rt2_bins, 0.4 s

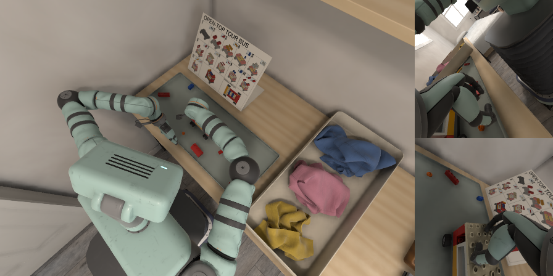R 496 241 98, -3 -4 -100, 72 70 -4, 17, tips 14 18 91, 14 58 90, 5 38 53. L 321 246 60, 1 0 -100, -7 100 0, 14, tips 14 -21 90, 14 -59 91, 5 -37 63. Base. Camera 227 -146 897, 24 31 -92, 72 -69 -4

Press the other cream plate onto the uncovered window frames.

0 128 129 131 130 125 129 250 128 126 128 128 130 128 128 128 128 128 128 128 128 128 128 209 128 128 128 128 128 128 128 128 128 128 128 128
